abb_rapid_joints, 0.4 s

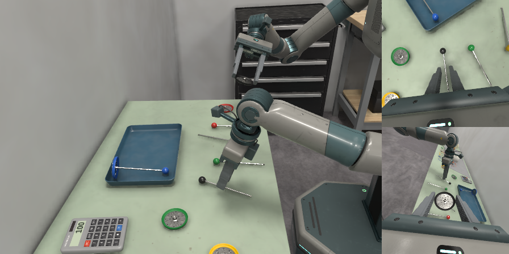R joints 40 15 -45 115 -118 67 -35, 541 144 196, 15 87 -48, 94 2 34, 67. L joints 17 53 -8 102 -123 89 -1, 581 499 32, 30 -9 -95, -28 -96 0, 26. Torso joints 776. Camera 508 1147 609, 20 -83 -52, -98 -19 -7
T_ROB_R: MoveAbsJ [40.1,14.9,-44.7,115.3,-118.1,67.0,-35.4], vmax, fine, tool0;
T_ROB_R: g_MoveTo 66.6;
T_ROB_L: MoveAbsJ [17.1,52.9,-8.5,101.6,-123.1,88.8,-1.3], vmax, fine, tool0;
T_ROB_L: g_MoveTo 25.5;
Set_torso [775.9];

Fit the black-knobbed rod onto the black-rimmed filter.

T_ROB_R: g_MoveTo 56.7;
T_ROB_L: MoveAbsJ [16.2,52.0,-9.2,100.3,-124.4,86.7,-1.8], vmax, fine, tool0;
